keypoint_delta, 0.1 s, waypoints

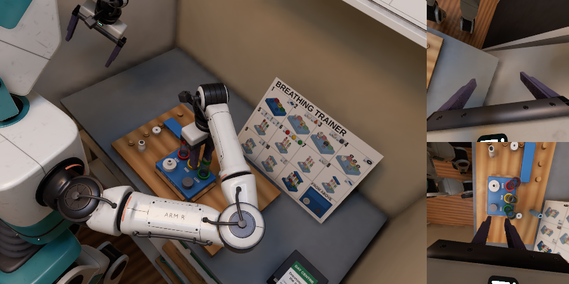R 75 795 551, 0 100 1, 77 -1 63, 39. L -301 722 894, -43 89 14, -86 -45 22, 128. Base. Camera 993, 11 78 61, 99 -14 0

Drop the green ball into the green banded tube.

R507528461500500499500500499 L500500500500500501500500499 B500500500
